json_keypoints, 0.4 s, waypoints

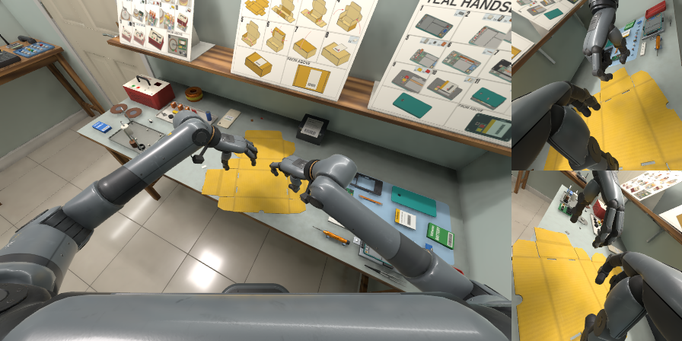R 477 -97 920, 12 10 -99, 76 63 16, 29, tips 17 15 110, 27 78 110, 6 44 75, -13 41 67. L 529 56 945, 2 -9 -100, -24 97 -9, 76, tips 17 -1 124, 28 -93 125, 6 -94 125, -17 -94 121. Base. Head 0 54. Camera 123 0 1471, 58 0 -81, 0 -100 0
{"right": {"points": [463.0, -109.4, 1038.1, 458.3, -112.7, 915.7, 495.9, -81.6, 923.4], "thumb": [17.2, 14.8, 110.2], "index": [26.8, 78.1, 110.1], "middle": [5.6, 43.6, 74.8], "ring": [-13.1, 40.6, 66.6]}, "left": {"points": [526.0, 66.8, 1064.3, 517.2, 102.6, 940.3, 540.2, 9.4, 949.3], "thumb": [17.1, -0.7, 124.0], "index": [27.8, -93.1, 124.9], "middle": [5.6, -93.9, 124.6], "ring": [-16.8, -94.4, 121.0]}, "base": [0.0, 0.0, 0.000], "head": [0.000, 0.949]}

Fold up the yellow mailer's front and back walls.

{"right": {"points": [449.6, -83.1, 998.1, 445.7, -86.2, 875.9, 488.5, -68.1, 883.1], "thumb": [17.2, 11.3, 110.9], "index": [26.8, 78.0, 109.1], "middle": [5.6, 43.5, 74.7], "ring": [-13.1, 39.6, 66.6]}, "left": {"points": [566.4, 22.0, 1034.6, 560.8, 63.9, 912.3, 576.7, -31.9, 917.4], "thumb": [17.1, 0.1, 123.7], "index": [27.5, -94.2, 124.5], "middle": [5.6, -94.9, 124.6], "ring": [-17.0, -94.1, 121.0]}, "base": [0.3, 0.0, 0.000], "head": [0.001, 0.945]}
